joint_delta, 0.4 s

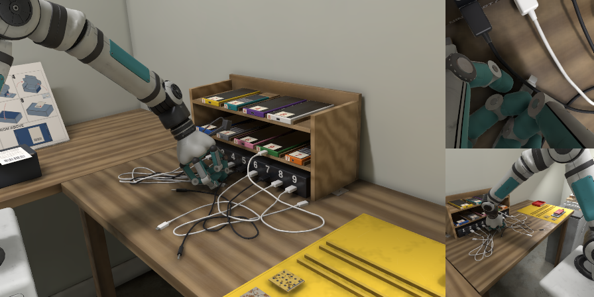R joints -20 23 107 143 -43 27, 621 93 -1, 33 -32 -89, -91 -36 -21, 20, tips 0 -25 137, -21 7 91, 9 11 130, 15 0 115, 11 -10 116. Torso joints 481. Base. Camera 165 -794 459, 45 83 -34, 86 -50 -7

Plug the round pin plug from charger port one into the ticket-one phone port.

R501503500500499499480t500510495i501500502m496496495r499495495l502505495 B500500500
